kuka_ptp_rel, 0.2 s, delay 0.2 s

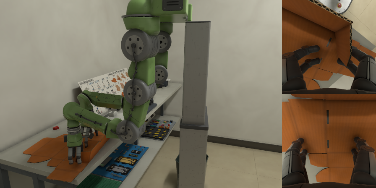R joints -15 3 19 76 139 121 61, 479 -91 14, 1 0 -100, -4 100 0, 126, tips 19 -75 146, 18 74 146, -18 74 147, -18 -74 147. L joints -10 2 1 100 133 130 77, 427 135 15, 0 0 -100, -40 92 0, 45, tips 19 31 131, 18 -30 131, -18 -30 131, -18 30 131. Torso joints 740. Base. Camera -128 992 596, 25 -94 -25, -97 -25 -2

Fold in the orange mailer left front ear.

R: GRIP(118.4)
L: PTP_REL {A1 -4.23, A2 -0.08, A3 0.19, A4 -0.31, A5 0.42, A6 -0.37, A7 -2.58}
L: GRIP(43.3)
